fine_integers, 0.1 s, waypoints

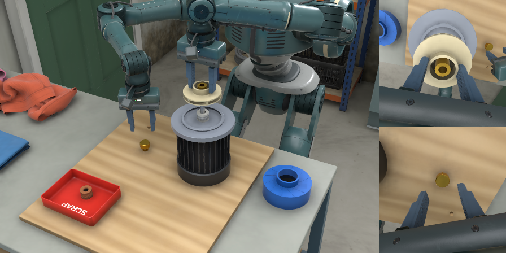R 496 -196 103, 0 0 -100, 45 -89 0, 49. L 497 3 294, 0 0 -100, 0 -100 0, 47. Base. Camera 1435 504 936, -70 -41 -59, -48 88 -3
49618,-19617,10251,-30569,-7229,49,4897,49743,321,29382,31381,-25,6,4713,0,0,0

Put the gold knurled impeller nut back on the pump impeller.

49619,-19617,8951,-30573,-7253,30,4897,49724,370,29431,31415,2,0,3768,-54,5,2
